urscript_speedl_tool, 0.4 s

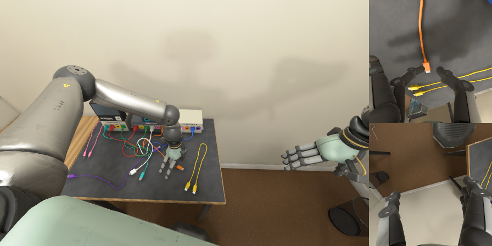R 413 430 194, 0 100 0, -97 0 25, 126, tips 0 -75 145, 23 74 147, 0 74 147, -23 74 147. L -30 663 327, 8 99 -7, 69 -1 73, 23, tips 0 21 145, 23 -101 130, 0 -20 147, -23 -103 129. Base. Camera 706, 0 75 67, 100 0 0

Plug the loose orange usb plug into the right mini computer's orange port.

speedl(in_tool([0.000, 0.000, 0.000, 0.00, 0.00, 0.00]), a=5) # right
rq_move(0) # right
set_thumb([0.000, 0.000, 0.000]) # right
set_index([0.000, 0.000, 0.000]) # right
set_middle([0.000, 0.000, 0.000]) # right
set_ring([0.000, 0.000, 0.000]) # right
speedl(in_tool([-0.008, -0.025, 0.039, 0.05, -0.11, -0.27]), a=5) # left
rq_move(209) # left
set_thumb([0.000, 0.000, 0.000]) # left
set_index([0.000, 0.000, 0.000]) # left
set_middle([0.000, 0.000, 0.000]) # left
set_ring([0.000, 0.000, 0.000]) # left
set_base([0.000, 0.000, 0.000])
